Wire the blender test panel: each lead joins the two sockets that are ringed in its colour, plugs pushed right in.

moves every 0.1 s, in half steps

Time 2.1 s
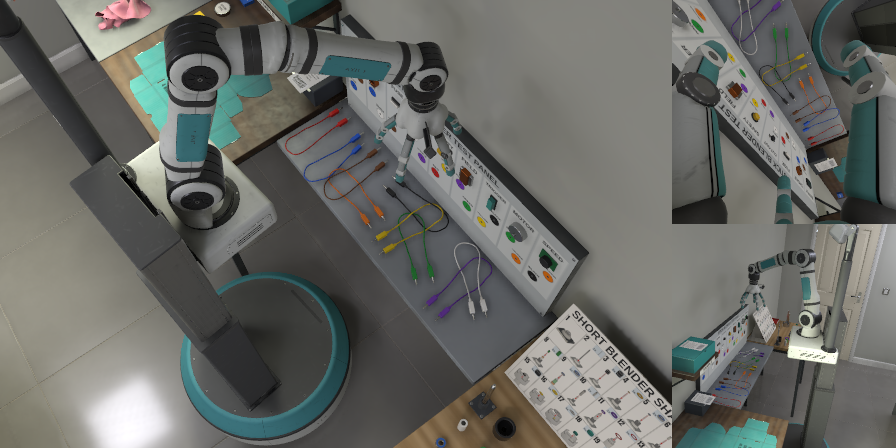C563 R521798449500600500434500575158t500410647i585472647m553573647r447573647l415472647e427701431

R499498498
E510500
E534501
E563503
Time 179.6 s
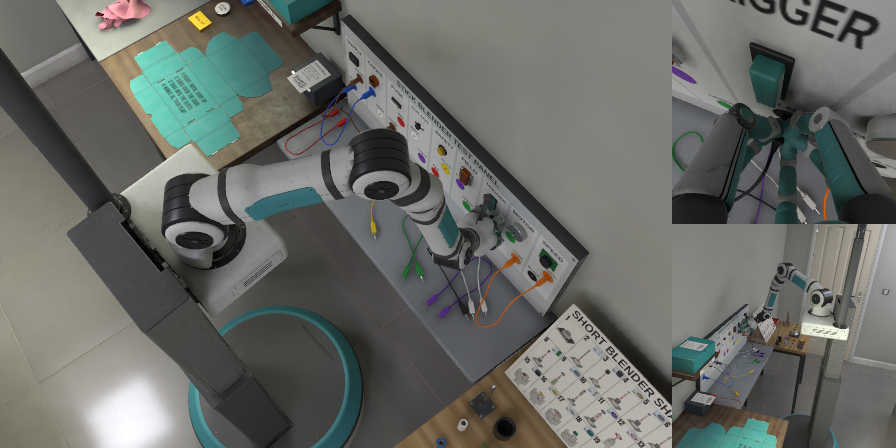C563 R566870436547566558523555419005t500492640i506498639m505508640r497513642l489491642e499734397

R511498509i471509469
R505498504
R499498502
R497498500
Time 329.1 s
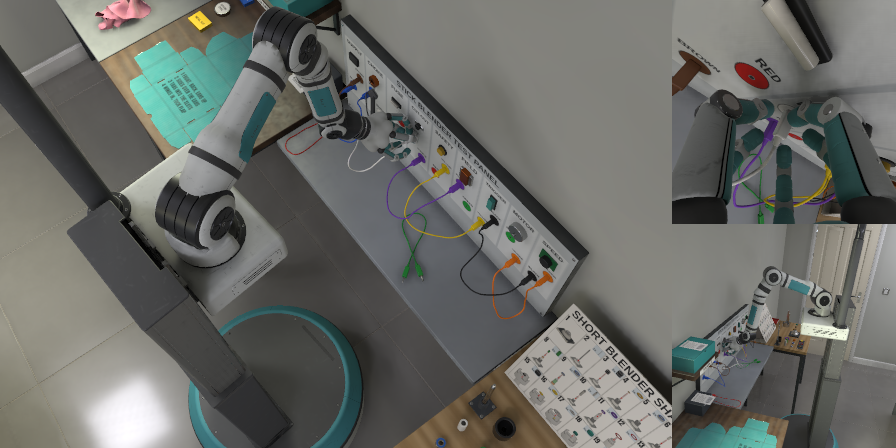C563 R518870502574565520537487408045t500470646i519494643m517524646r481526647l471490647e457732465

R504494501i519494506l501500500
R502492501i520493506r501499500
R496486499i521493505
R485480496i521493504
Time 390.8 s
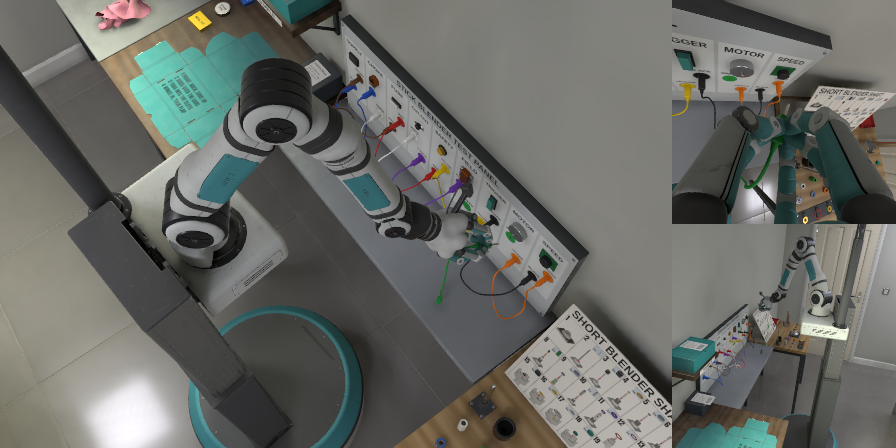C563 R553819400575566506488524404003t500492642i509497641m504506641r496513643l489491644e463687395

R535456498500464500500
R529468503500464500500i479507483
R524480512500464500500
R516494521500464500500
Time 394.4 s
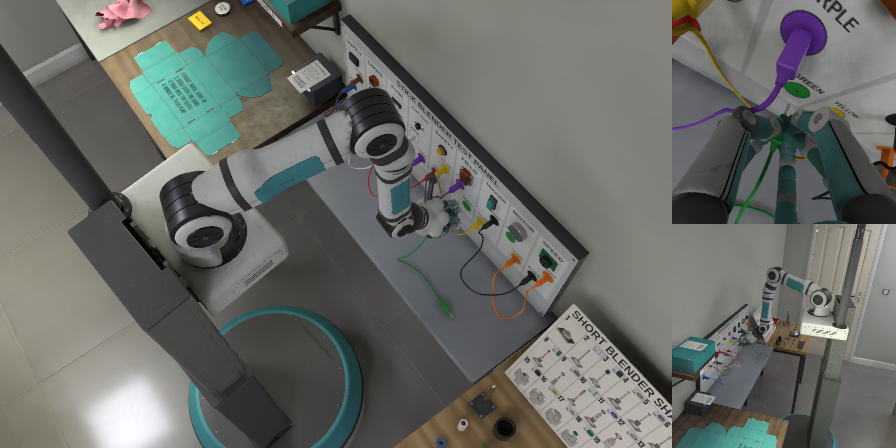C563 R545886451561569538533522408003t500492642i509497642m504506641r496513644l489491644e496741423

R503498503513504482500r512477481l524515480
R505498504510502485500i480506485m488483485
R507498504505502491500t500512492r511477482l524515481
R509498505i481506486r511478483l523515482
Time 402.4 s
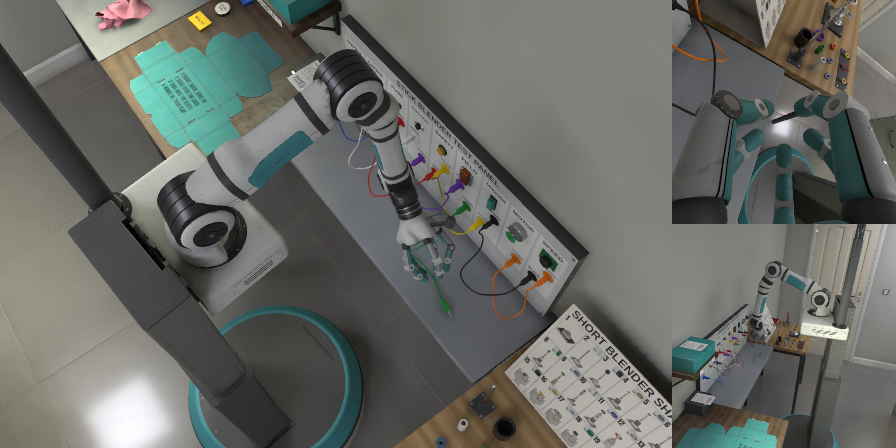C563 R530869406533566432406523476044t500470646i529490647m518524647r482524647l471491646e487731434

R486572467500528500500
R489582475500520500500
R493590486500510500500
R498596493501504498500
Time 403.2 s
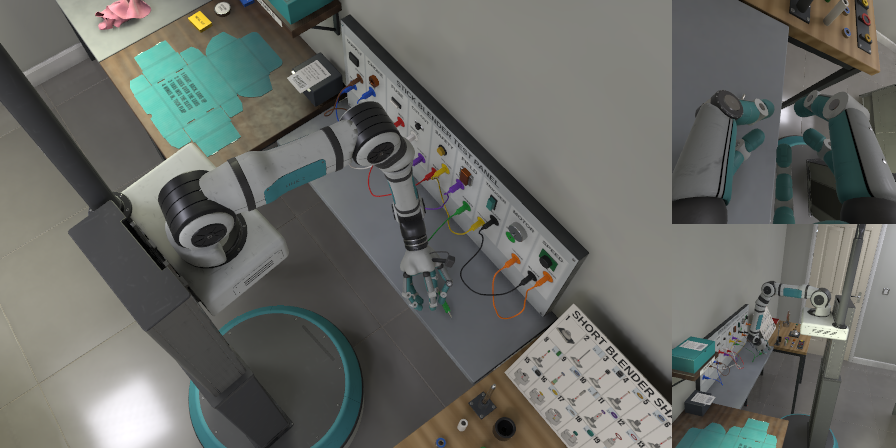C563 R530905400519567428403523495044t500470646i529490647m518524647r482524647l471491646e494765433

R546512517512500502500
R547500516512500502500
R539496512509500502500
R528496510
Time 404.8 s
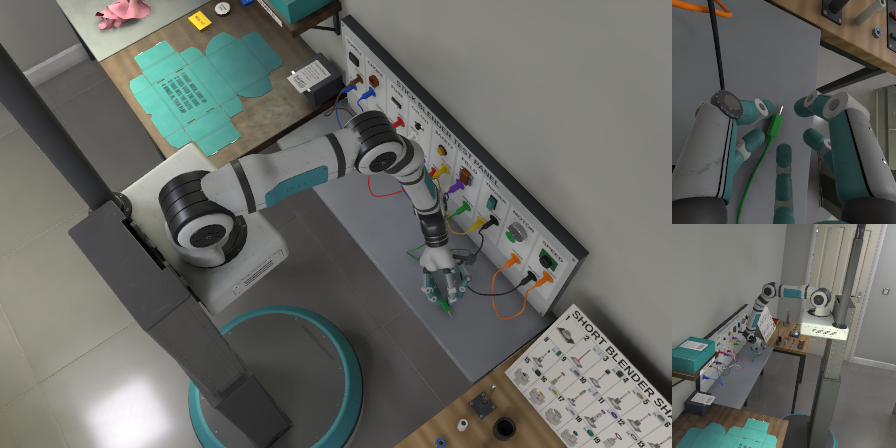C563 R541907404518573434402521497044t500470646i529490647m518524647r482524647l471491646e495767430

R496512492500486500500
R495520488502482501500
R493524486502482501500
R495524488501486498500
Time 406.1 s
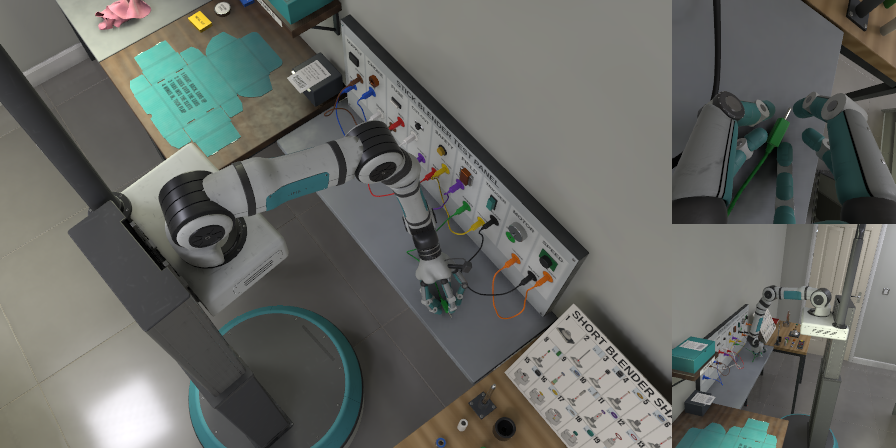C563 R541916401527573438404521482037t500473647i526491647m516522647r486521646l476491646e495773428

Rt500505500i494502500m497495500r501496501l503502501
Rt500505500i494502499m496495499r502496500l504502500
Rt500502498i495502497m497496497r502496497l504502497
Rt500510494i485505491m490487491r508486491l514506491
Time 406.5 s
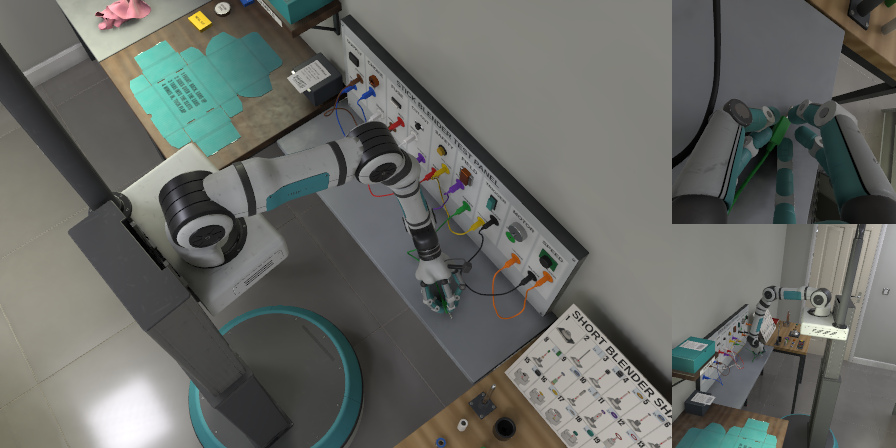C563 R541916401527573438404521482023t500480646i518494646m511515646r489517647l481492646e495773428

Rt500517489i476508483m485479483r515477482l525510483
Rt500520487i473509479m483477479r516474477l528512478
Rt500512492i483506487m489485486r511478483l521513484
Rt500513491i482507485m487483484r511477481l523515481
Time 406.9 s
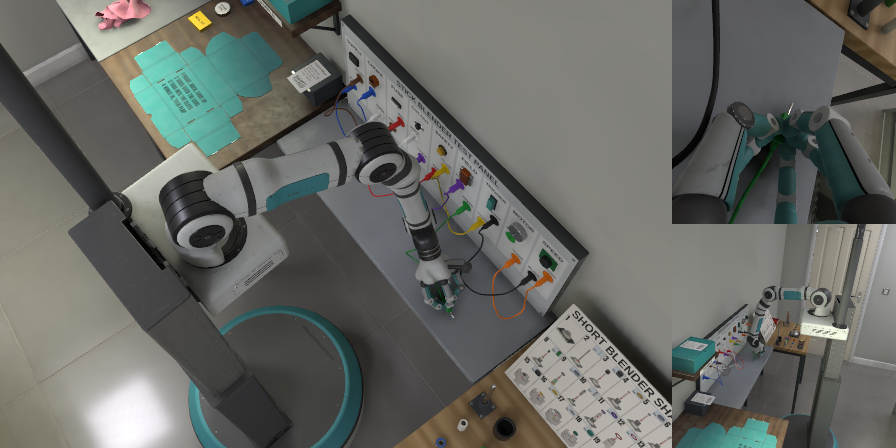C563 R541916401527573438404521482006t500489641i507497639m505507640r496513642l488491642e495773428

hold
hold
hold
hold
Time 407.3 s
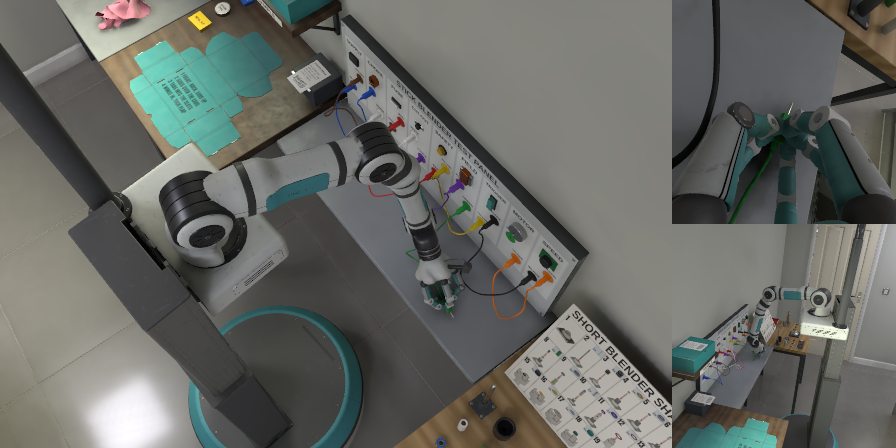C563 R541916401527573438404521482006t500489641i507497639m505507640r496513642l488491642e495773428

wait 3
Rr510477482
hold
R497492497
R494484495
R488472490
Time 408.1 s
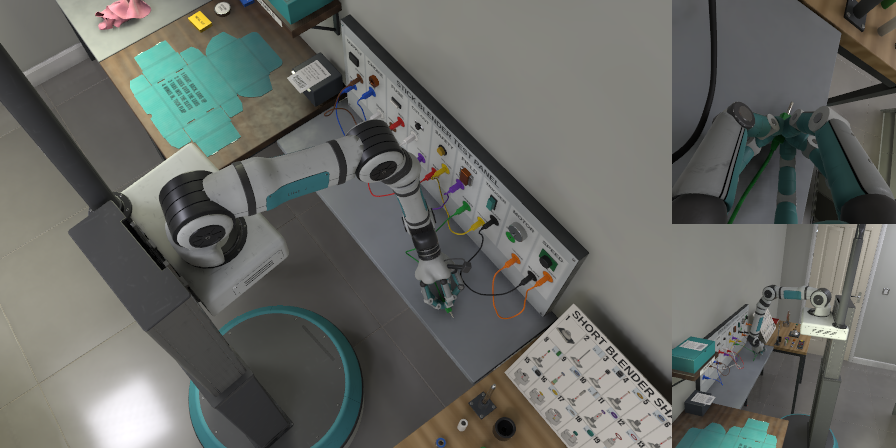C563 R540914401527573438404521482006t500490641i507497639m505507640r496513642l488491642e496772428

R479458485500498500500
R474442481498494499500i483506486
R471430481497488497500
R476418485497482497500
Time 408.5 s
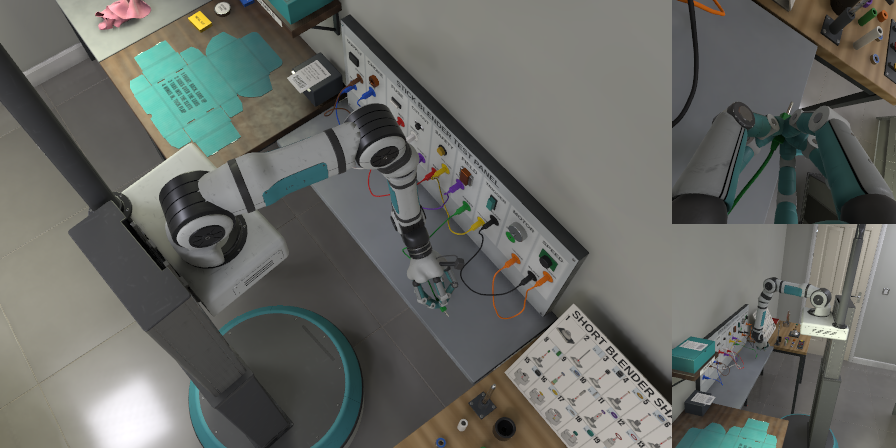C563 R535901397533572439406522475006t500490641i507497639m505507640r496513642l488491642e496758428

R485410490495476496500r509477482
R494406495493470496500
R498404499491468495500
R503404503494470495500l523516480
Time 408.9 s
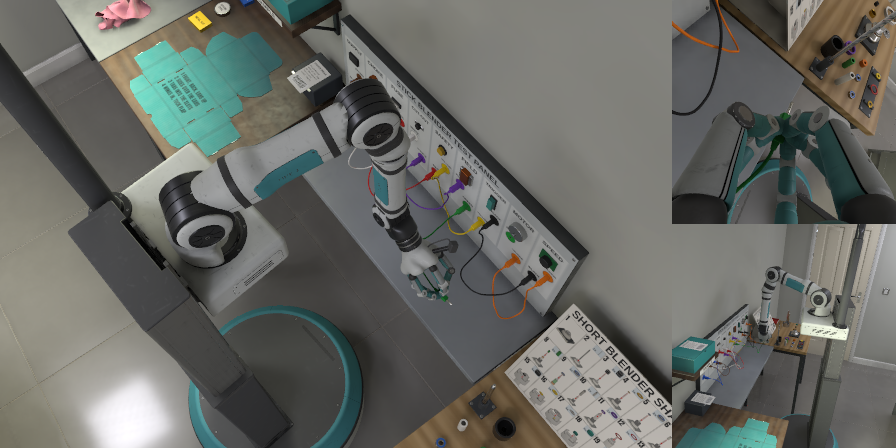C563 R534881397548568445414523454006t500490641i507497639m505507640r496513642l488491642e494739427

R511406509495474496500r509476482
R521412515494480498500
R532420521496486499500
R535436524496486499500
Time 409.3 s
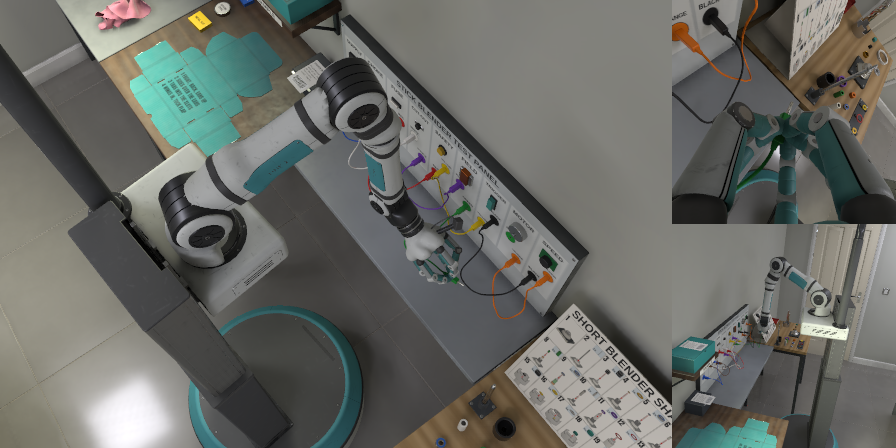C563 R540863401556566450422523442006t500490641i507497639m505507640r496513642l488491642e488723425

R533454523496484499500
R527472518494480500500
R521486512492474501500
R515496510490468502500
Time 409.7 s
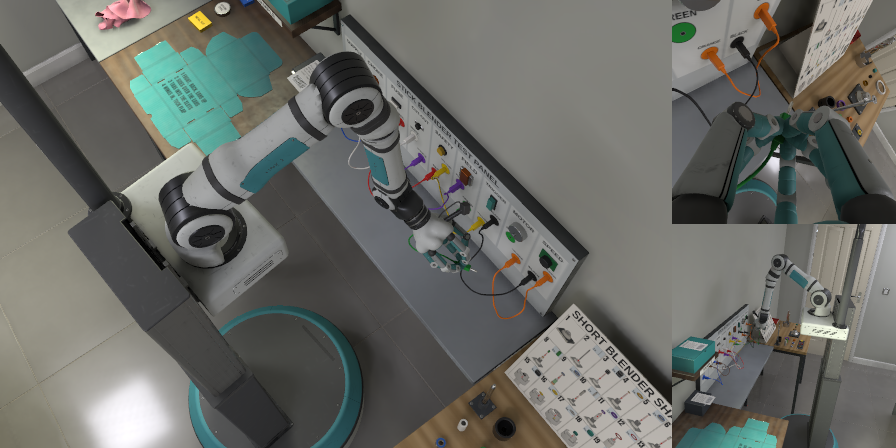C563 R546858405564564457433519428006t500490640i507497639m505507640r496513642l488491642e486718424

R512502507490466502500
R510502506492466501500
R513502506492466501500
R513502506489466501500
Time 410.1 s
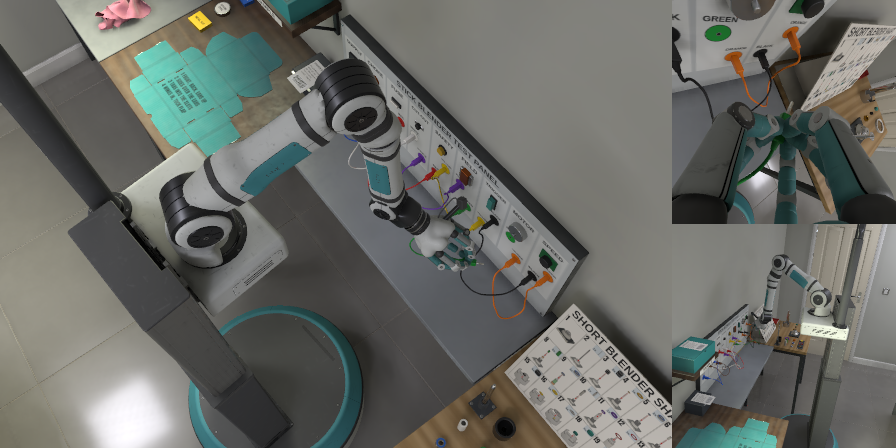C563 R549858407572562469451513414006t500490640i507497639m505507640r496513642l488491642e487719421

R512502507489466501500
R512502507490466502500r508476482
R513500506490466502500
R513500506490466502500
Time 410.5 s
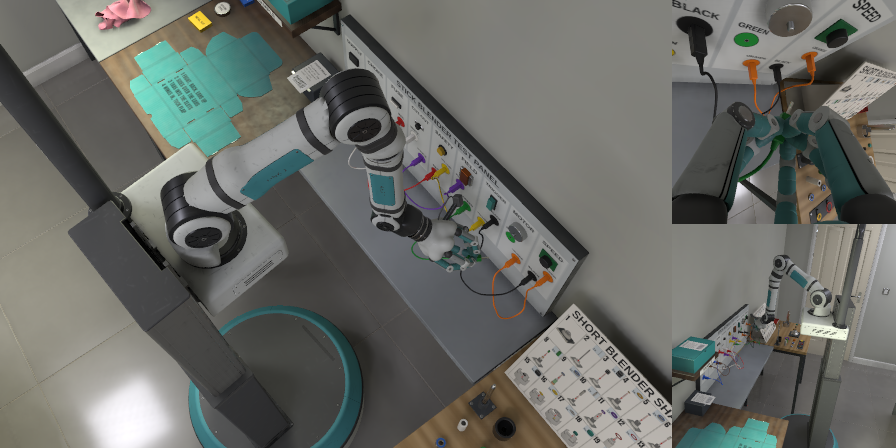C563 R552859410577561482474505404006t500490640i507497639m505507640r496513642l488491642e489720416

R513500506492466501500
R512500507492466501500
R513500506490466502500
R513500506490466502500
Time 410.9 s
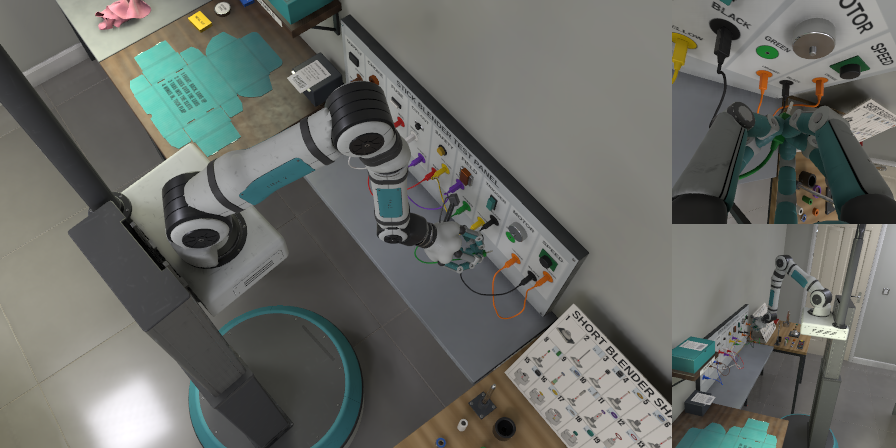C563 R555859412579562497499497400006t500490640i507497639m505507640r496513642l488491642e491720410

R515500507490466502500l523517480
R514502509490468502500
R514504509492468501500r508475481
R515510510493472502500t500512492
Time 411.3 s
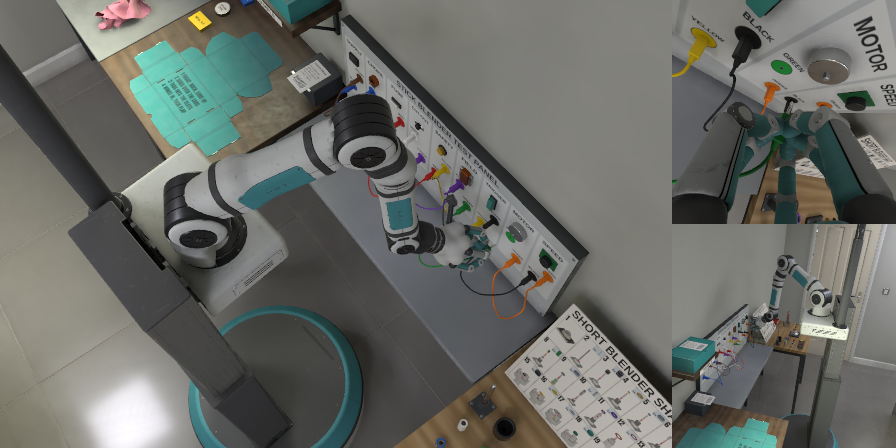C563 R559861415576563513526489404006t500490640i507497639m505507640r496513642l488491642e492721404

R521518512494480500500
R523528516497486500500
R524534518499492502500
R521532515r507475482
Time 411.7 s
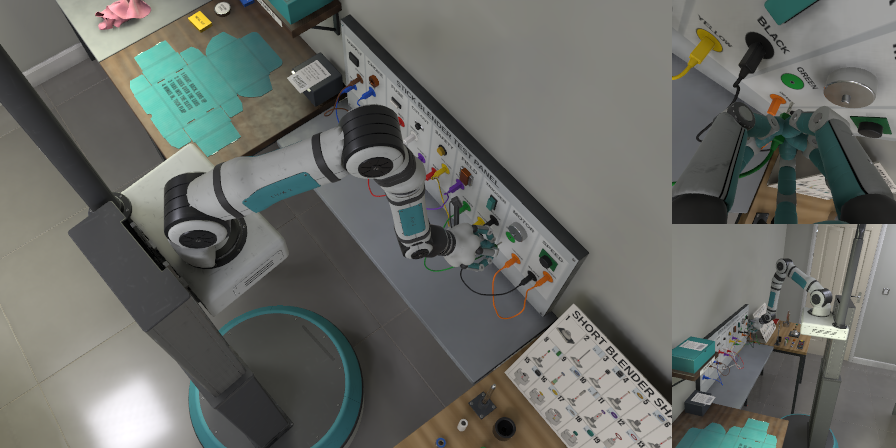C563 R564866418574564519534487407006t500490641i507497639m505507640r496513642l488491642e495726403

R515526513
R508514506
R502504501r507475481
hold
Rr511477481l523514481
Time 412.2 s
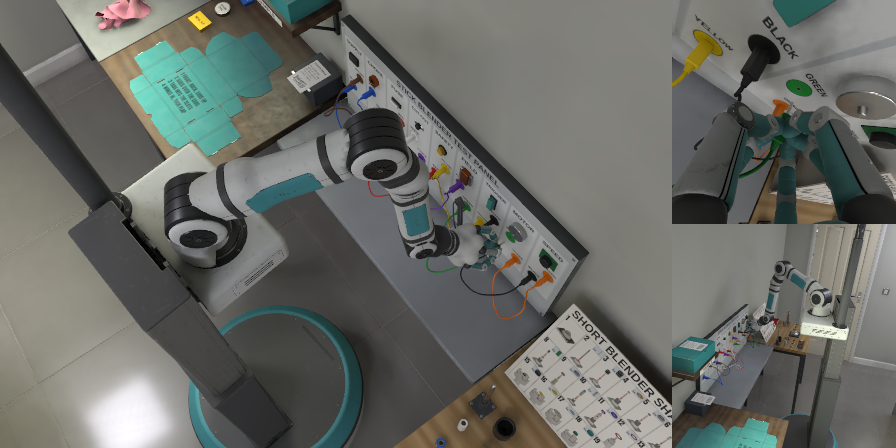C563 R566870420574564519534487407006t500490640i507497639m505507640r496513642l488491642e497731405

hold
hold
hold
R503496503
R509496508500502497500
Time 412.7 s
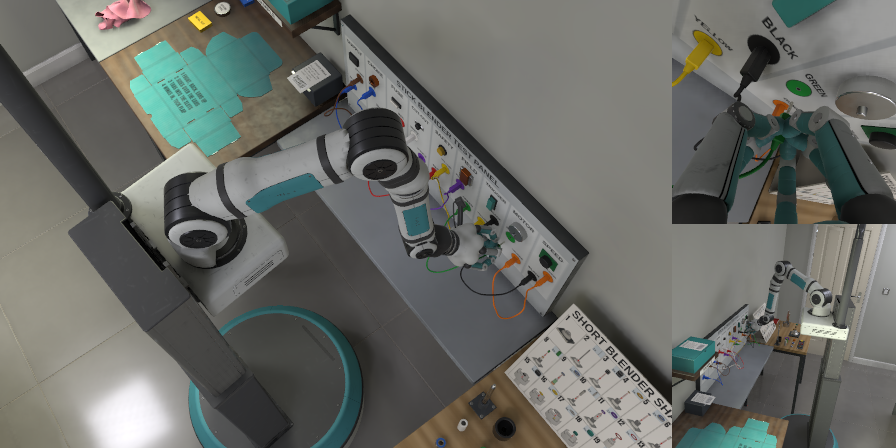C563 R567870420574564519534487407006t500490640i507497639m506507640r496513642l488491642e497731405

R509496511
R508498509
R508498506
R506498505
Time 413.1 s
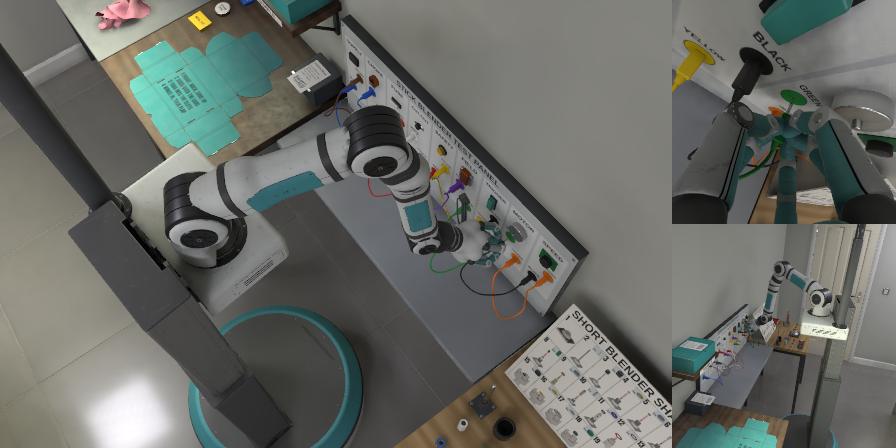C563 R569870422575564518533487407006t500490640i507497639m506507640r496513642l488491642e497731406

R506498505
R506498505
hold
hold
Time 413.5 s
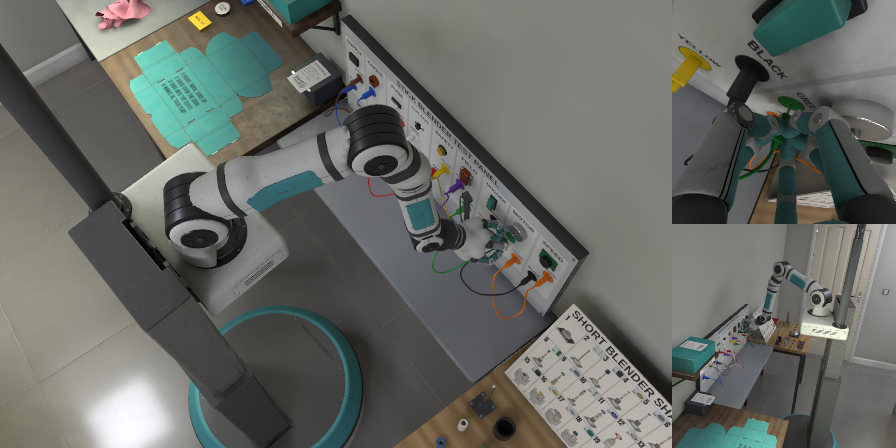C563 R571870423575564518533487407006t500490640i507497639m506507640r496513642l488491642e497732407

hold
hold
R503498503t500516488i478508481m485479478r514473475l527516475
R508498506t500522481i471510470m480473467r518467463l534519463
R511498509t500523481i471510469m480472466r519467462l535520462
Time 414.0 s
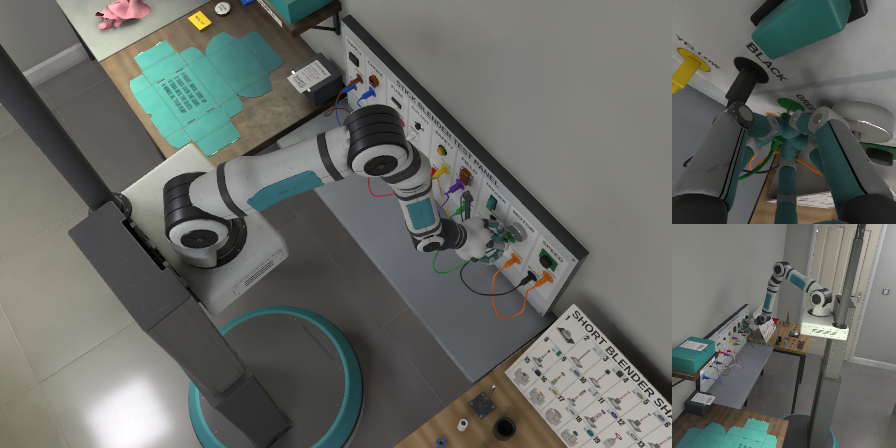C563 R571870423575564518533487407005t500490640i506498639m506507640r497512642l489491642e497732407

R515496510i471510469
R515498510t500522481r518467462
R514496512m479472466
R517496511l534520462
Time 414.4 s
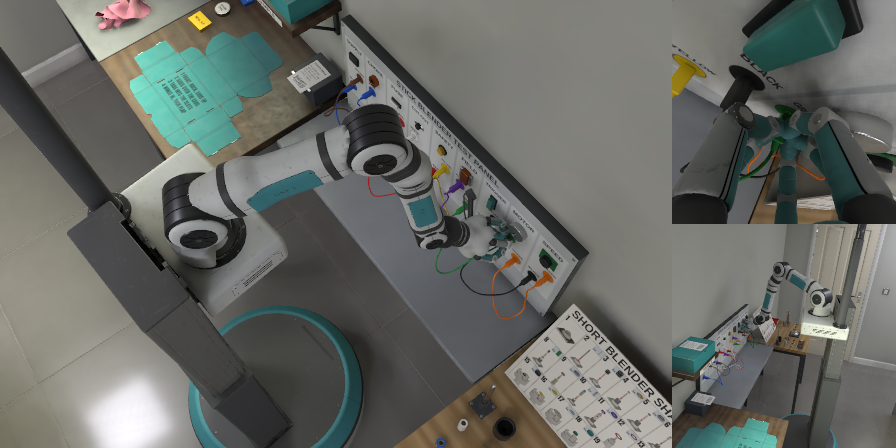C563 R573870425575564518533487407005t500491640i506498638m505507640r497512642l489491642e497733408

R517498511
R514498509
hold
R505496504
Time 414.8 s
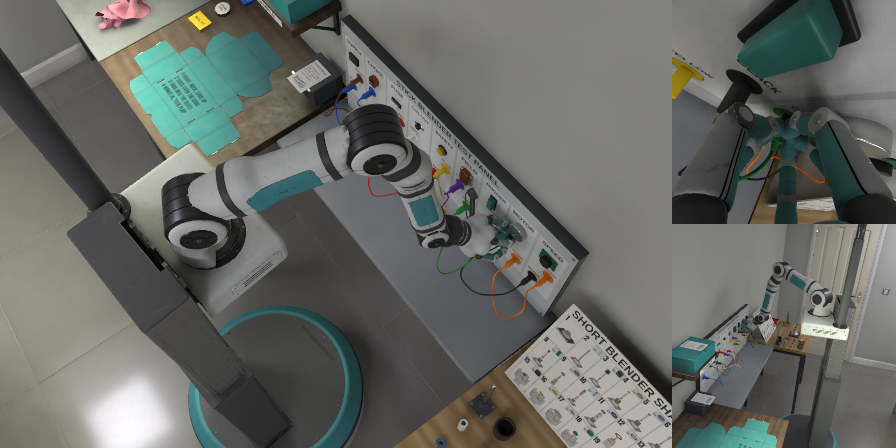C563 R574870425575564517533487407005t500491640i505498638m505508640r497512642l489491642e497733409

R498496499
hold
R497496500
hold
hold
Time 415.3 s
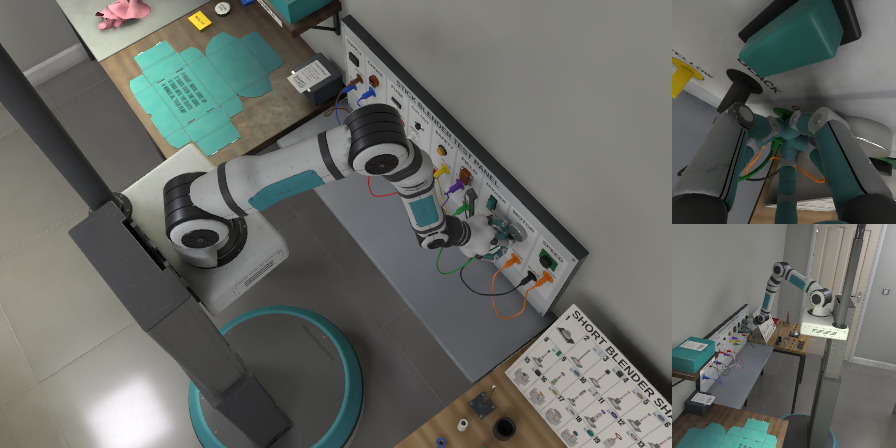C563 R574870425575564518533487407005t500491640i506498638m505507640r497512642l489491642e497733408

Rt500512491i483505486m488484485r511480483l521511483
Rt500501500i499500500m500499500r500499500l501500500
Rt500499500i501500500m500501500r500501500l499500500
R498498499
Rt500499499i502499500m501501500r499500499l499500499
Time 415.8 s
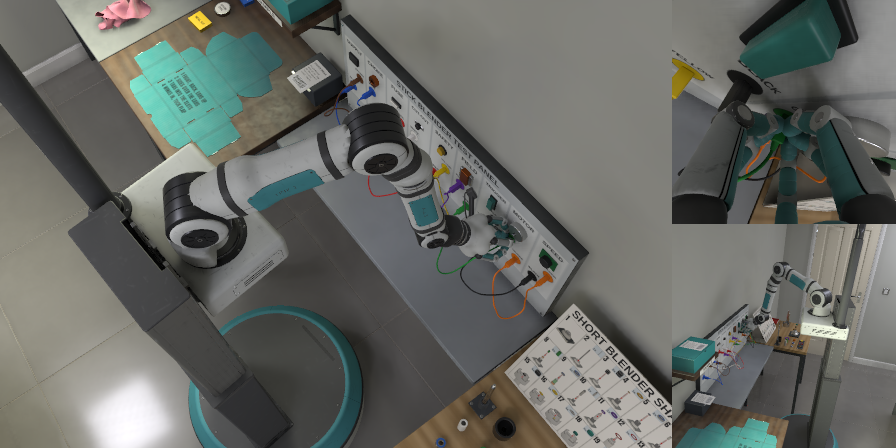C563 R574870425575564518534487407011t500488641i508497640m507510641r496516644l486490643e497733408

Rt500491503i511497504m506507503r493504502l493501502
Rt500485504i517495505m509512504r490508502l488499502
Rt500482505i521493506m510515504r487511503l484499503
Rt500483503i527491506m510514503r488511502l484498502
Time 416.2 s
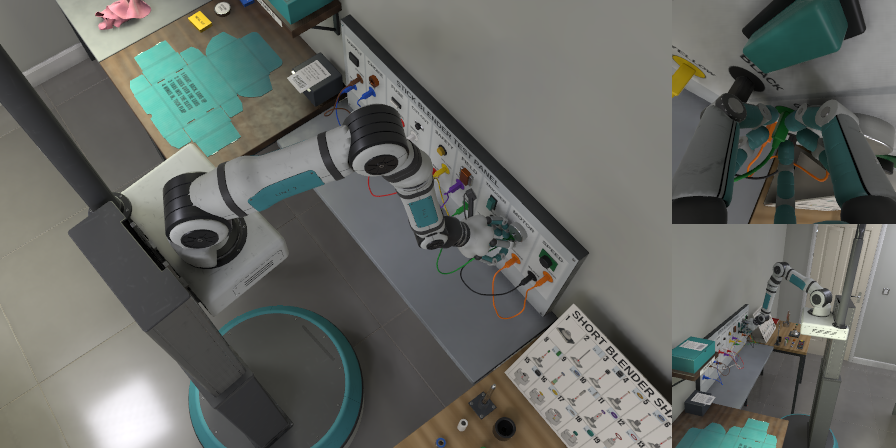C563 R573870425575564518533487407035t500474645i516495641m515520645r487522646l476489645e497733408

Rt500488501i530490505m507510501r491508501l488499501
R505494504t500492501i531490505m505506501r495505500
Rt500493501i533490505
Ri533489505m501502500
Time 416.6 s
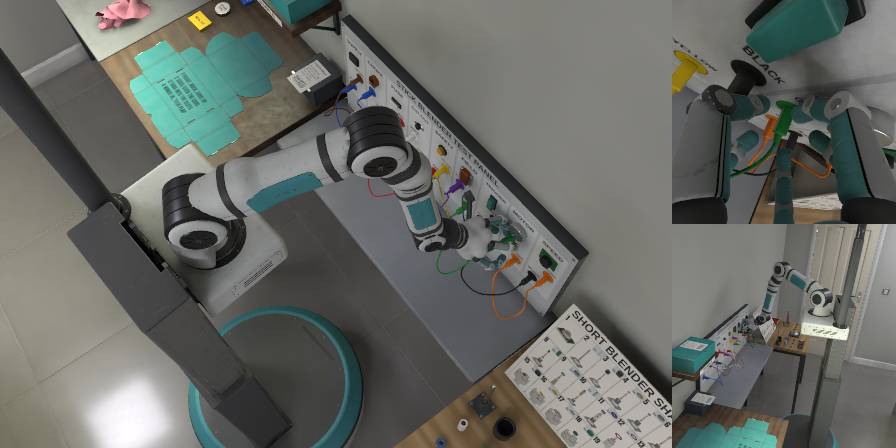C563 R572870424575564518533488407057t500464646i525492643m522530647r478530646l465488646e497733407

Rt500495501i533489504
Rt500495501i534488504
R511494509i534488504
R506492508t500495501i534488504
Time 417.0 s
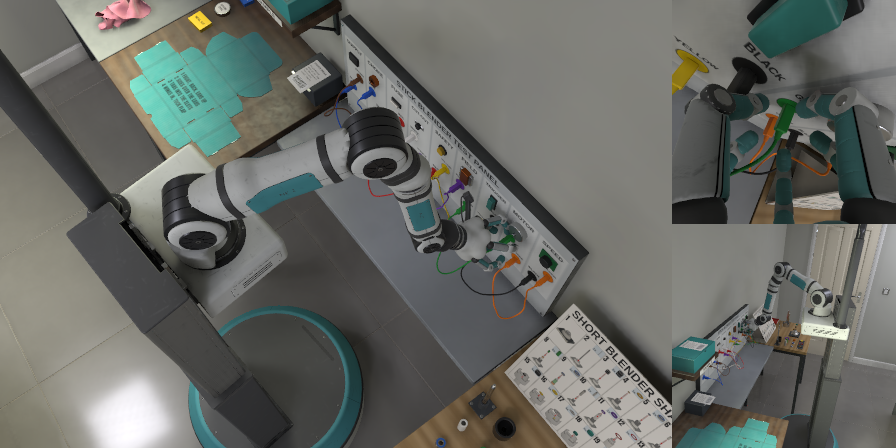C563 R571870423575563519533488406059t500462646i532490644m522531646r478530646l464488646e497733407

R498486506i533488503
R487476503i531488502
R471464497
R455458488t500501500
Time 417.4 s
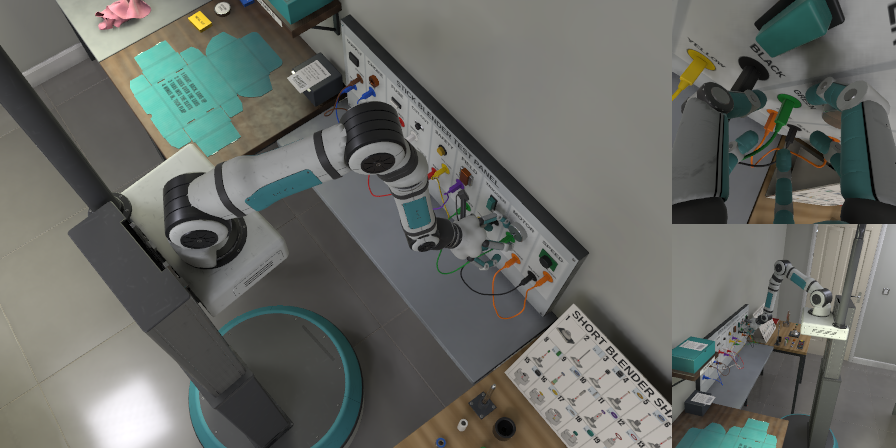C563 R567866423575563518534487407062t500458647i549484648m522531646r478530646l464488646e495728407

R440458475500500503500t500503499i514494501
R430466465506498505500i492503500
R431474458512498507500i477508499
R436482454518496510500t500501500i476509498
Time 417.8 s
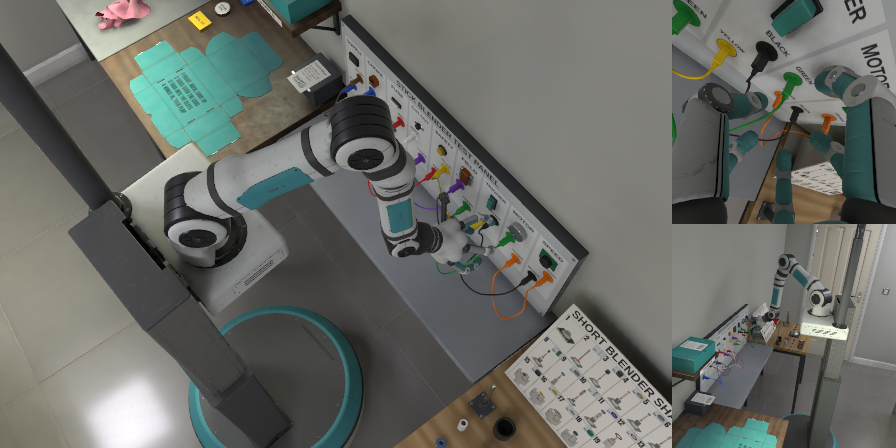C563 R554859416573565522535492407060t500461646i553482648m522531646r478530646l464488646e491718401

R441486453524496512500
R445488454527496515500i492503499
R449488455527494515500
R456488463524494512500
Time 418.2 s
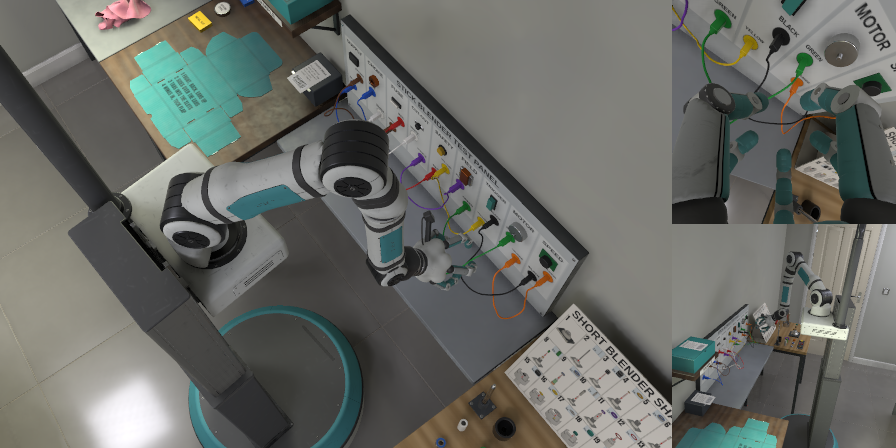C563 R542856407566566536538513408060t500462646i537488647m522531646r478530646l464488646e489714385

R466492472518496510500
R479494485510498506500
hold
R498498499
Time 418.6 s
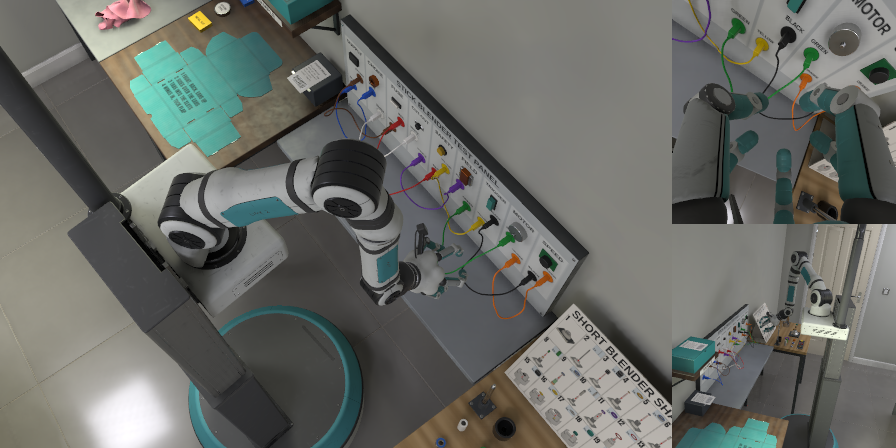C563 R537855403562566543538523411060t500462646i536488646m522531646r478530646l464488646e487713378

hold
hold
R497498500
hold
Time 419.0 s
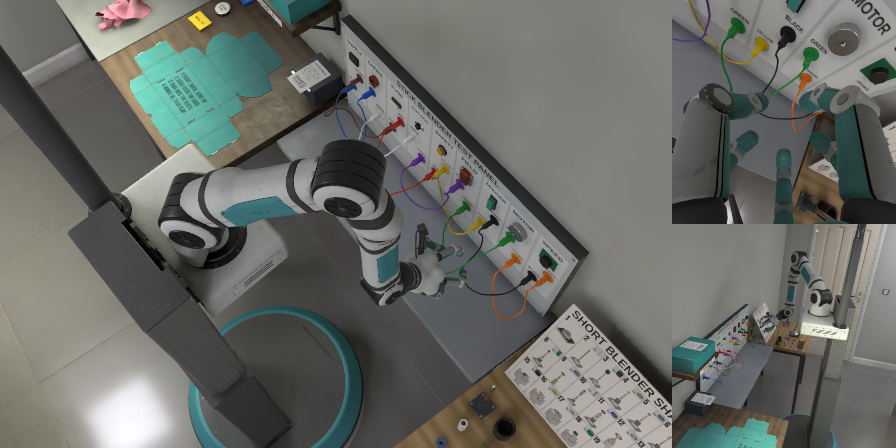C563 R537855403562566543538523410060t500462646i536488646m522531646r478530646l464488646e487713378

hold
hold
hold
hold
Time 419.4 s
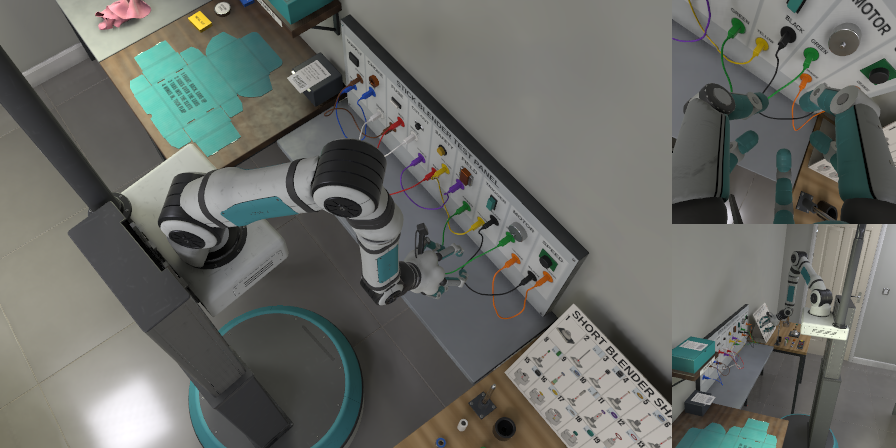C563 R537855403562566543538523410060t500462646i536488646m522531646r478530646l464488646e487713378

done
